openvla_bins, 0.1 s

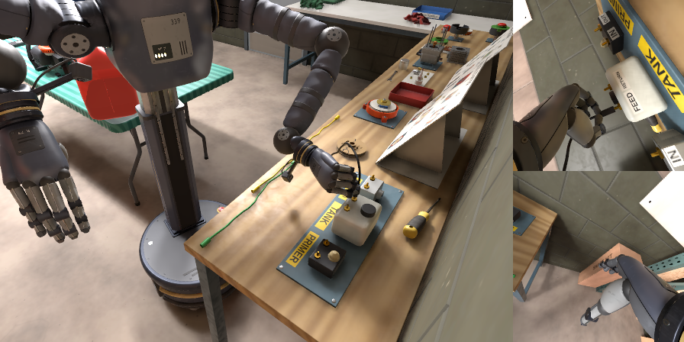R -294 52 496, 0 77 63, 56 53 -64, 96, tips 15 -12 123, 21 106 124, 4 106 125, -13 107 122, -28 104 102. L 252 36 744, 97 23 -1, 15 -57 81, 0, tips 18 -37 106, 19 -51 109, 7 -45 63, -10 -44 56, -22 -42 51. Base. Camera 626, 0 -77 -63

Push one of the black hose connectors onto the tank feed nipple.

128 128 128 128 128 128 255 128 128 128 128 128 128 128 128 128 128 128 128 128 128 128 128 130 130 128 128 128 0 128 128 128 128 128 128 128 128 128 128 128 128 128 128 128 128 128 128
